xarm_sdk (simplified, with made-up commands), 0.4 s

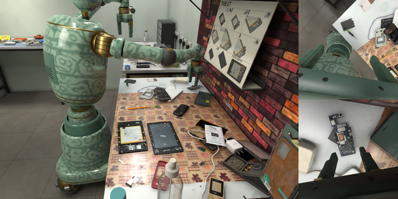R 630 -415 54, -2 -1 -100, -27 -96 1, 53. L 346 -48 345, 0 0 -100, 0 -100 0, 110. Base. Camera -354 -1088 553, 58 66 -48, 76 -66 1
right.set_servo_cartesian([629.7, -415.3, 54.1, 179.5, 0.8, -15.6])
right.set_gripper_position(406)
left.set_servo_cartesian([346.2, -48.1, 345.0, -179.9, 0.1, 0.1])
left.set_gripper_position(850)
base.move(0.0, 0.0, 0.0)

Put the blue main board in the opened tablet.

right.set_servo_cartesian([630.1, -415.6, 51.5, 179.2, 0.4, -15.6])
left.set_servo_cartesian([345.7, -48.0, 345.0, -179.9, 0.2, 0.1])
